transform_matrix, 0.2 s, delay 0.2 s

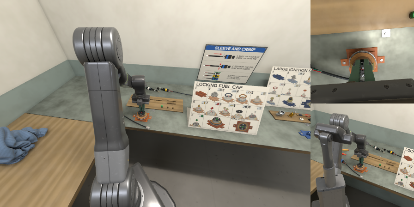R 435 -314 60, 0 0 -100, -69 -72 0, 8. Camera -100 -50 643, 61 -43 -67, -58 -82 0
matrix: 0.720 -0.694 -0.005 0.435 -0.694 -0.720 0.000 -0.314 -0.003 0.004 -1.000 0.060; gripper: 0.008

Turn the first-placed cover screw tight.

matrix: 0.185 -0.983 -0.005 0.435 -0.983 -0.185 0.004 -0.314 -0.005 0.004 -1.000 0.059; gripper: 0.000
